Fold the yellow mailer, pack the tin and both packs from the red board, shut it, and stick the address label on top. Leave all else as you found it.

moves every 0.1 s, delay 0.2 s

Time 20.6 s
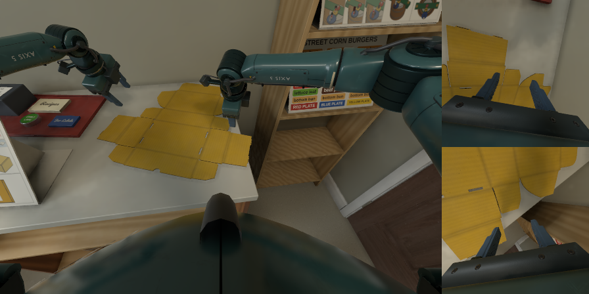C550 R511599371509593536521463590060e569533313 L414593387508593536522463590060e390531295 E500550

R500508500500500500481 L501514506501500500482
R500509500 L501513506
R500508500500500500482 L501513506500500500481
R500507500 L501513506
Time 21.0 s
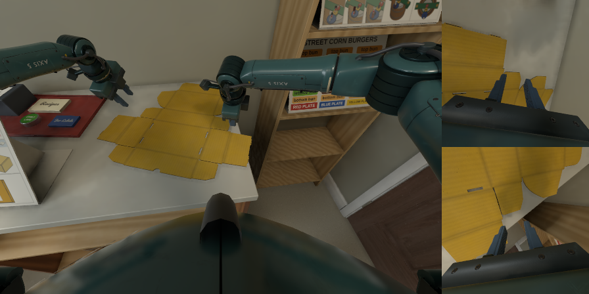C550 R511603371509593536521463590032e569535313 L415599389509593536522463590033e392534298 E500550

R500508500500500500481 L502514505500500500481
R500508500 L501514505
R500507500 L501513505
R500504500 L501507504
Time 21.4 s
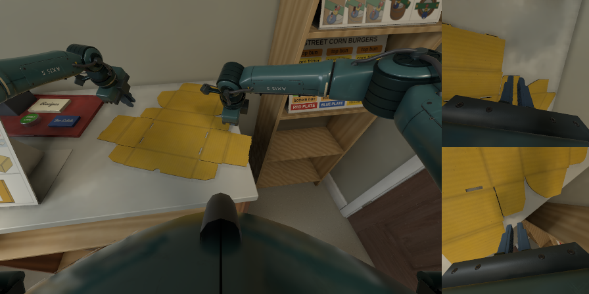C550 R511606371509593536521463590006e568537313 L416605392509593536522463590005e395537300 E500550

hold
L500500500
hold
R500502501 L500502500
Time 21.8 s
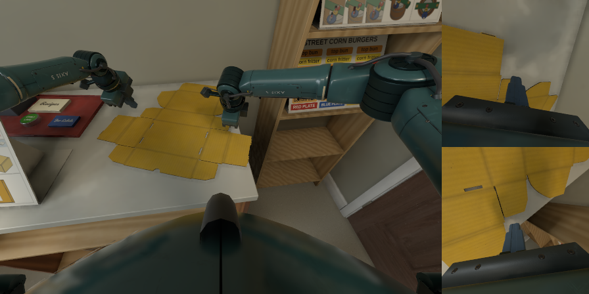C550 R511608371509593536521463590000e568538313 L416609393509593536522463590000e397539301 E500550

R500511502 L499513499
R500520503 L498524498
R500519502 L499524498
R501513501 L500515499
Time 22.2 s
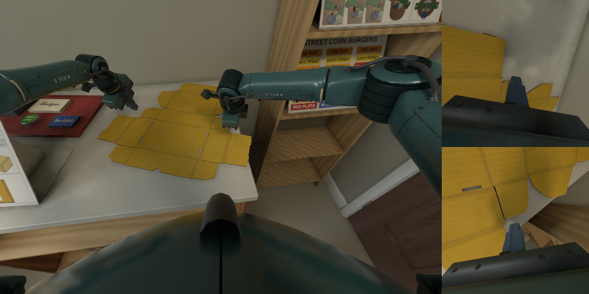C550 R511611371509593536521463590000e567539314 L416612393509593536522463590000e398540302 E500550

L500507500
R501505499
hold
hold
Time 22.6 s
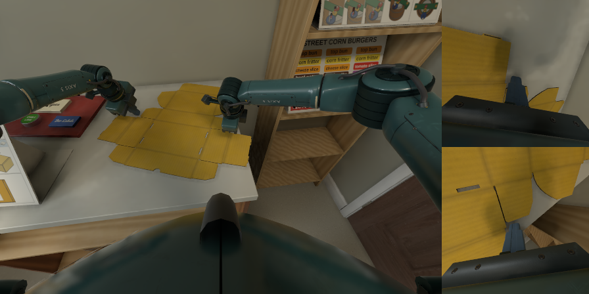C549 R511615372509592537521462590000e566542314 L416617393509592537522462590000e398544302 E500550

R499504496 L500504496
R498503493 L500502491499499500500
R499502491499497500500 L502502482499497500500
R501502490499495500500 L505502475499495500500
R504502493499494500500 L506503473499494500500
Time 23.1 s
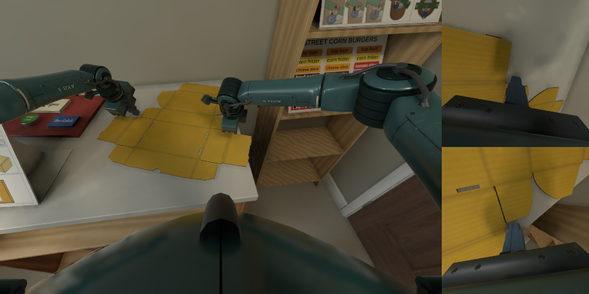C550 R511615371509592537522462590000e567542313 L416617391508592537521462590000e396543300 E500550

R505502495498494500500 L506503474499494500500
R506502495499494500500 L506503475499494500500
R507502495499493499500 L506503475499494500500e489491490
R506502496499494499500 L506503475499494500500
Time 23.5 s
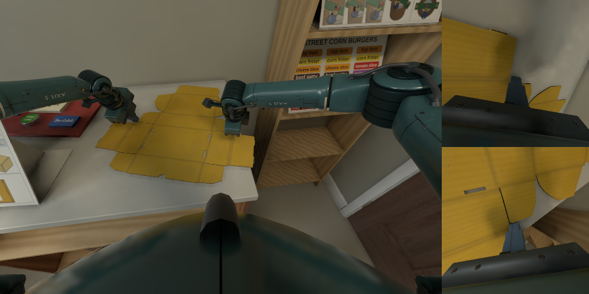C550 R511615369505593537514462592000e571541313 L418617381505592538514462591000e389539295 E500550

R504502497499494500500 L506503476499494500500
R504502497500493500500 L507503475499494499500
R504502496500493500500 L507503475499494499500
R503502496499494500500 L507503475499494499500
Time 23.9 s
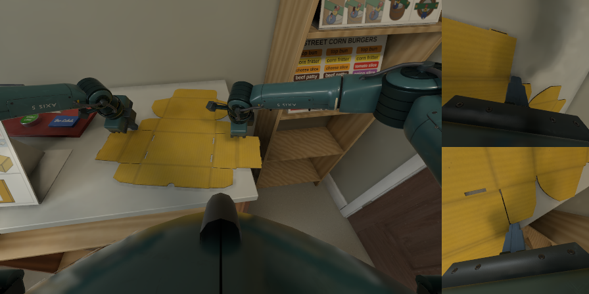C550 R514615367502593537505463593000e575541312 L420617371501592538505462592000e384536290 E500550

R503502496499494501500 L508503475499494499500
R503502496500493501500 L508503475499494500500
R503502496500493500500 L508504474499494500500
R502502496499493500500 L508504475499494499500
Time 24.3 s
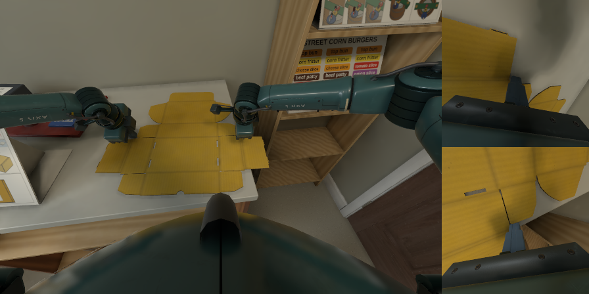C550 R516615365499593537497463593000e579540311 L422617360498592538496462592000e380535286 E500550

R503502495499493501500 L508504474498494499500
R503502495500494501500 L509504472498494499500e496499495
R504502496500494500500 L509504471499494499500e495499494
R504502495499493500500 L507504473498494499500
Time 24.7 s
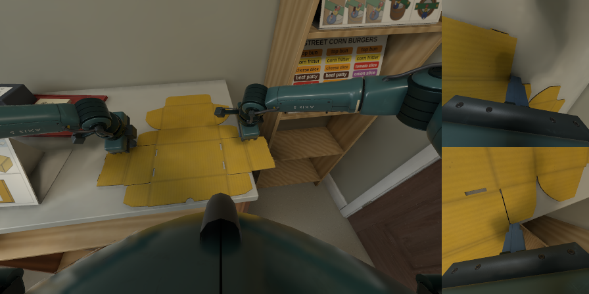C550 R518615364495593537487463592000e583540309 L425617350494592538488461591000e378536282 E500550

R504502496499493500500 L506504474498494499500
R505502497500494500500 L506504474499494500500
R505502496500495500500 L506505475498494500500
R504502497 L504505483
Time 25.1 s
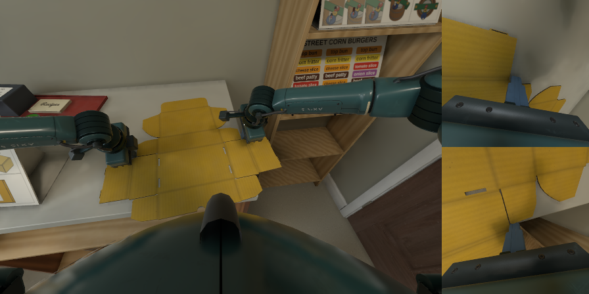C550 R520615362491593536479463590000e586539308 L428617339491592538479461590000e376536279 E500550

R501500498499499500500 L503502492
R497490496496501502500 L513491495497503500500
R493481493493503504522 L528479494496506500519
R490483490491505506500e501495500 L541478493496508499500e517488524
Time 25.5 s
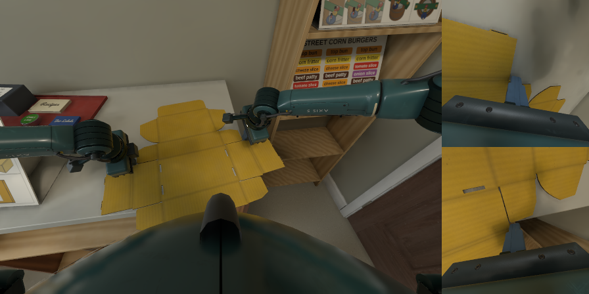C550 R521616361489593536475463589000e589539307 L430617332489592537474461589000e375537278 E500550

R488492488489506508532e499498501 L549486490496510499530e524489531
R487497486488506508500 L553491489495511500500
R487498486488506508527 L553492488495511500527
R488498486488506508500 L550494487496510499500
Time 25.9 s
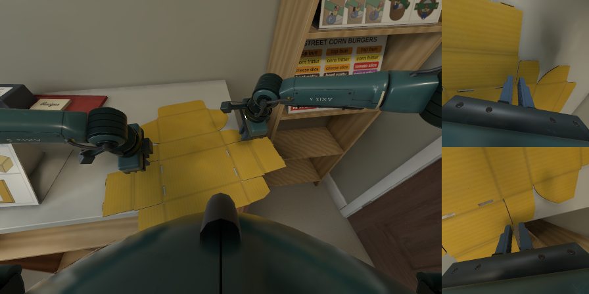C550 R517610356483596524484473595020e589537307 L446609329494594533485467593016e382533288 E500550

R488497485488506508522 L546495485497508499522
R487497485488506508500 L537498483498505499500
R488497487489506507500 L529501481499503500518e524501516
R493499492493503504500 L524503480500501500500e523501514
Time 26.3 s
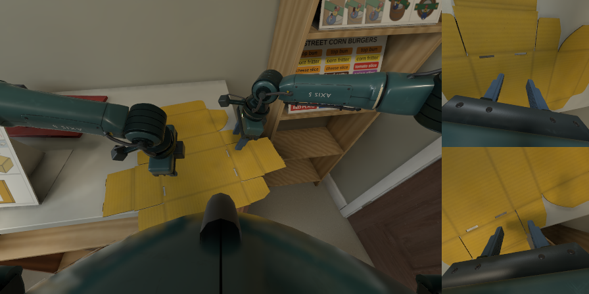C550 R511609350472596509495490599056e589540307 L468606323499596527498473596052e397532301 E500550

R498500497 L521503480501500500519e522503512
R500500500500500501500e500500500 L521503480e523503512
Re500497500 L520503481
R500500500500500500500 L512502489
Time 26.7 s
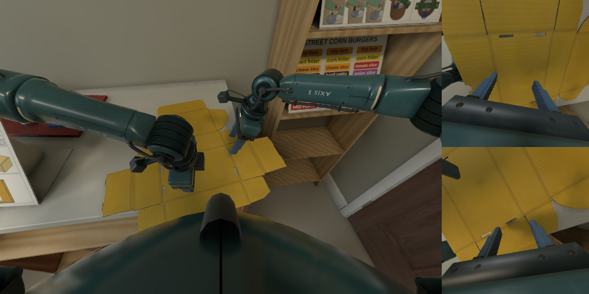C550 R508607346466594500500500600060e589541307 L479606314499596527501473596078e408532307 E500550

L503502496
hold
L500500500
B500500501
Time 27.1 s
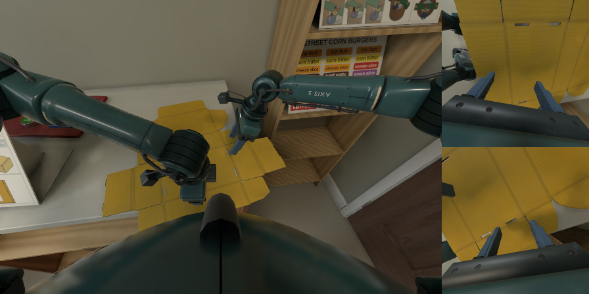C550 R508608346466594500501500600060e589541307 L485608309499596528500472596084e414534310 E500550

B498496509
B495488523
B493479539
B491473550
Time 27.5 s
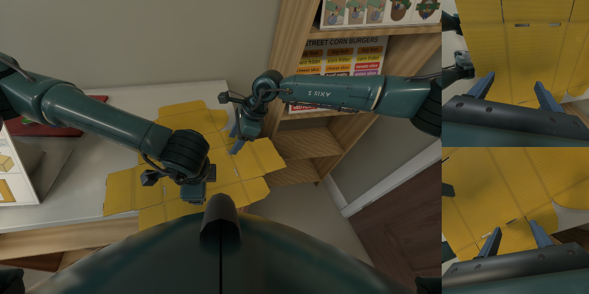C550 R508608346466594500501500600060e589541307 L485608309499596528501472596084e415534310 E500550

B489470557
B489470558
B490473553
B492478542
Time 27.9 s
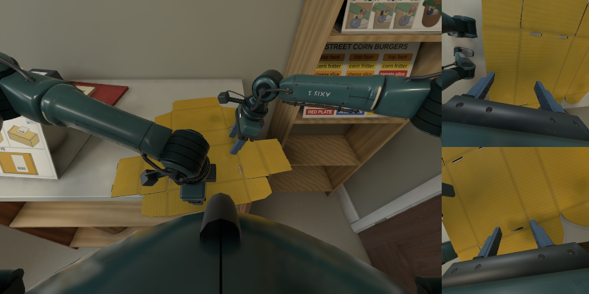C550 R508608346466594500500500600060e589541307 L485608309499596528501472596084e414534310 E500550

B495486528
B498494513
hold
hold
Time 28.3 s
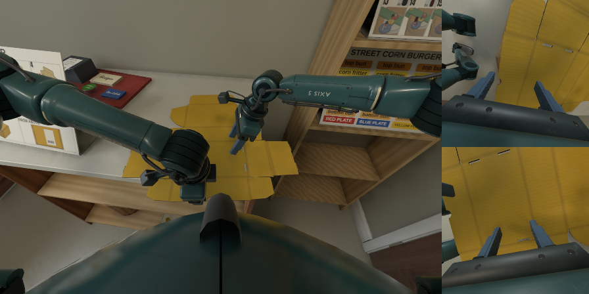C550 R508608346466594500500500600060e588541307 L485608309499596528501472596084e414534310 E500550

hold
hold
R500512498 L498512501507500500500
R499523496 L497524504513499500500
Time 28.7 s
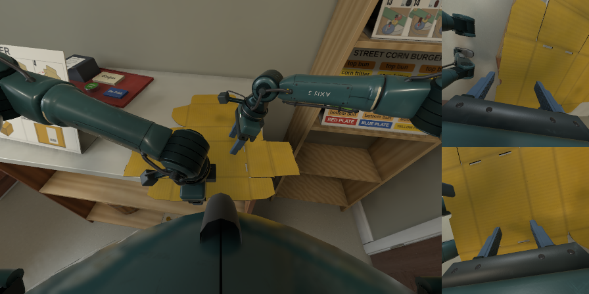C550 R508608346466594500500500600060e589541307 L485608309499596528501472596084e414534310 E500550

R499521497500499500500 L499527509514500499500
R500513499 L500521514512500499500
R500507500 L500501511507500500500
L500481506502500500490
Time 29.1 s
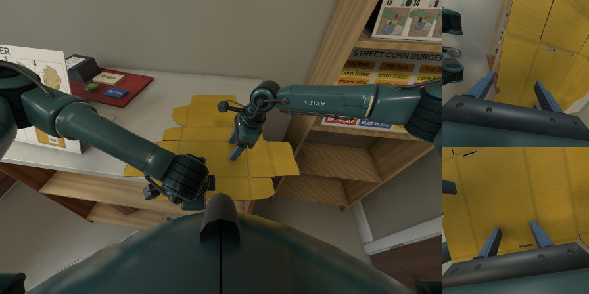C550 R508615345466594500500500600060e588545307 L484616311500591541500459591084e417540311 E500550

L500475505
L500478506500500500479
L501483507499500500500
L501489505499500499483
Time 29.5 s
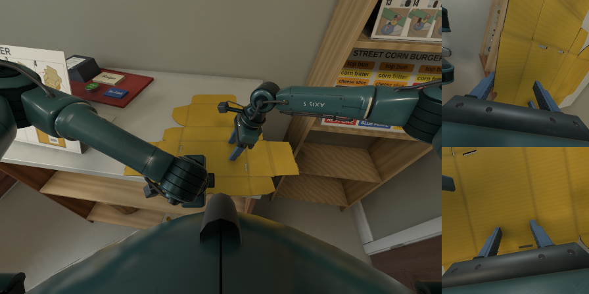C550 R508615346465594500500500600060e588545307 L484613314500588547500453588078e416538311 E500550

L501493504498499499500
L501495504497499500483
L501496503496500500500
L501497504495500499483
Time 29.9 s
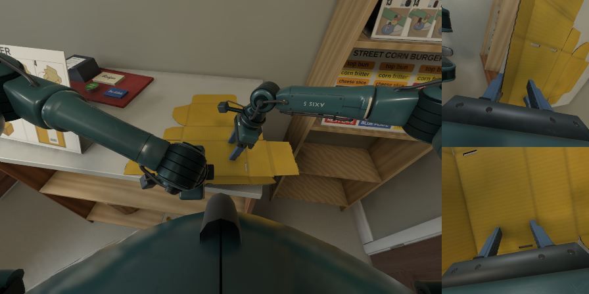C550 R508615346465594501500500600060e588545307 L484607315500589545500455589050e415535311 E500550

L501497504494500499500e496493498
L501498505493500500483
L500499505492500500500
L500499505491499500483
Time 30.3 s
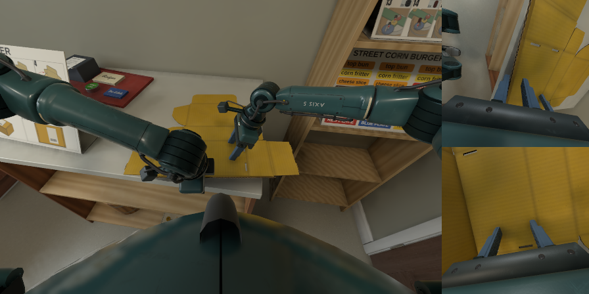C550 R508615346465594500500500600060e588545307 L484606316500593538500462593025e413533310 E500550

L500499505491499500500
R502503498 L500499505491500499500
R507486498 L500500504491500499500
R513467497500500501487 L500500504491499499500
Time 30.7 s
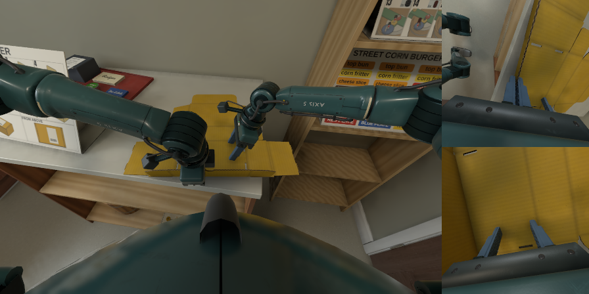C550 R508615346465594500500500600060e588545307 L484605317499597526500474597003e412532309 E500550

R518460488500500510500 L500500503490499500500
R522467476499500518478 L500500502490500499500
R524470471499500522500 L501501498493500499500
R524470469500500523482 L500501492495500499500
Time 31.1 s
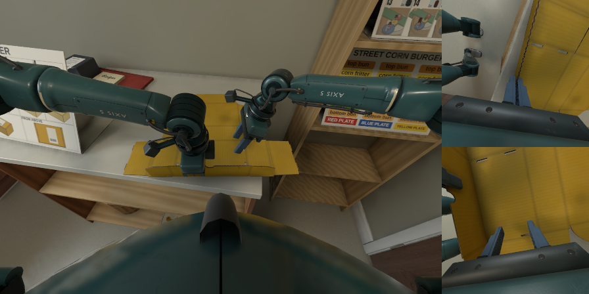C550 R513604343460592500500500600047e597541303 L484605319499599512500488599002e411532309 E500550

R524474466499500524500 L499501489495500499500
R524481463499500525476 L499502489496500499500
R523492459499500525500 L500502490496500499500
R522502455499499524500 L500502489496500499500
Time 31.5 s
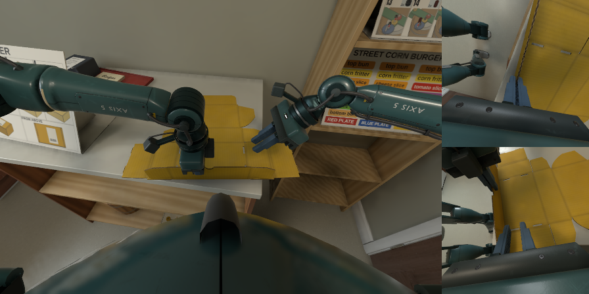C550 R523591329432573501500500600020e618544282 L484605317499600505500495600002e410533309 E500550

R522508454499499524500
R520509459499500521500
R512505475500500513500 L500502498
R504501492 L500502498498499499500
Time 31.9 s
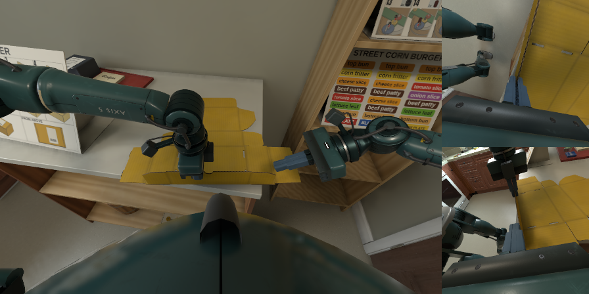C550 R533591310410545500500500600000e630547256 L483605314500600502501498600002e410533309 E500550

hold
R500501501500500500500
hold
hold
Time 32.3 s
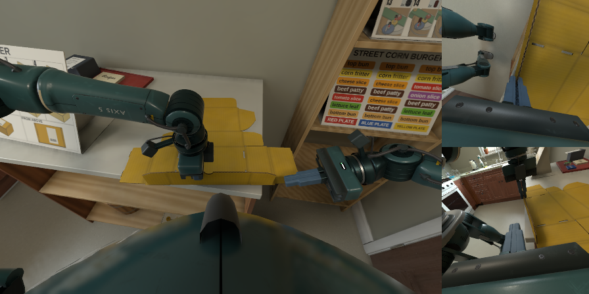C550 R537592304406534500500500600000e632545250 L483605313500600501500499600002e410533308 E500550

R491518505 L500501502497500499500
R484535512e491521526 L500500504496500499500
R487534520 L501500504
R494524528
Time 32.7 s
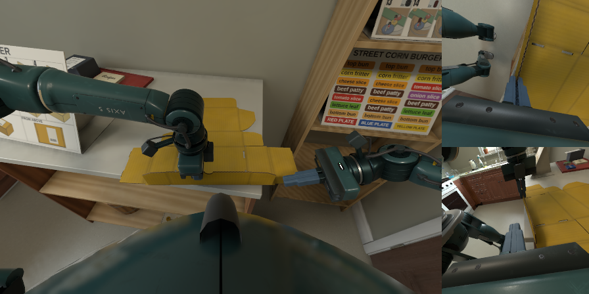C550 R535595305406534500500500600000e631547252 L483605314500600500501500600002e410534309 E500550

R494513533
R489504536
R479500532
R470500524500499499500
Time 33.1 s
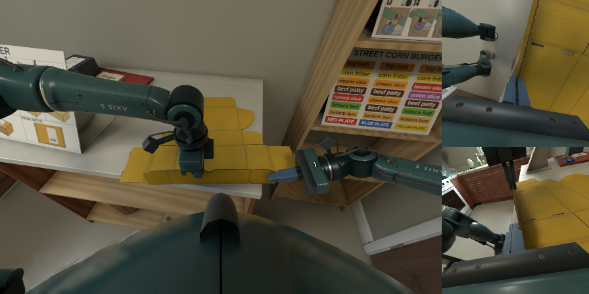C550 R531606316406534500500500600000e625556264 L483605315500600498500502600002e410534309 E500550

R464500511500495499500
R462500499500492500500
R465500484500492500500 L500501500499501500500
R472499475500494500500e492501510
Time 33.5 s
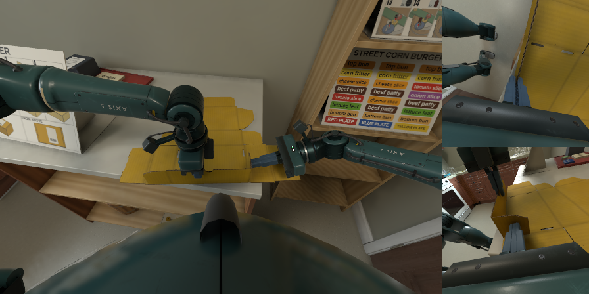C550 R519606326406534496496500600000e617561276 L483605315500600499500501600002e410534308 E500550

R484499481
hold
R498500497500499501500
hold
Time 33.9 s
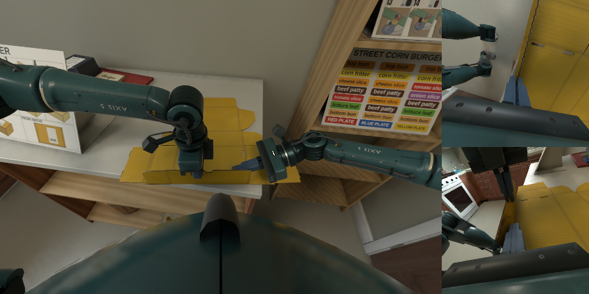C550 R508606320407535488488500599000e613562281 L483605314500600498502502600002e410534309 E500550

hold
R500500500500500500500
R510500514500503500500
R524501527500506500500
